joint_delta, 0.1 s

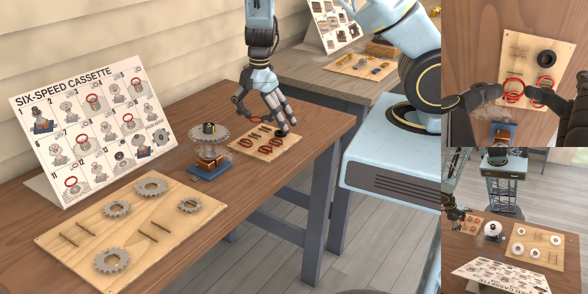R joints -16 43 -44 126 57 35 110, 542 -180 63, 0 0 -100, -100 3 0, 35, tips 0 -31 158, 30 113 166, 0 27 160, -30 113 166. Torso joints 549. Camera 19 995 693, 42 -76 -50, -87 -49 0

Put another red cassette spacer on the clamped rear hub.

R492465470494438532449485t500502499i500500500m500498500r500500500
